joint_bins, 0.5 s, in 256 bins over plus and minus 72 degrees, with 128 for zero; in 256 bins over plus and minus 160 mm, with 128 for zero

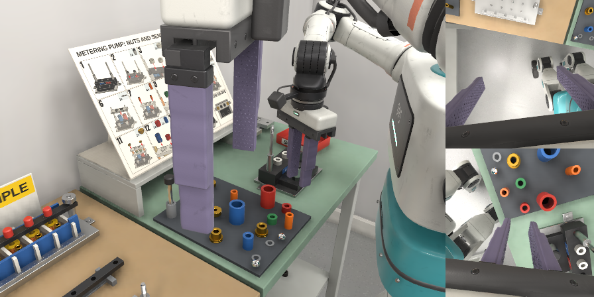R joints 108 39 -95 132 -75 86 47, 299 -122 104, 0 -1 -100, 72 -70 0, 33. L joints 162 55 -121 97 -47 115 -139, 330 320 366, 0 0 -100, 0 -100 0, 128. Torso joints 329. Base. Camera 240 609 549, 27 -84 -47, -95 -31 0

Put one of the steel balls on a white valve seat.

124 95 126 108 123 122 161 65 128 128 128 128 128 128 128 255 128 128 128 128
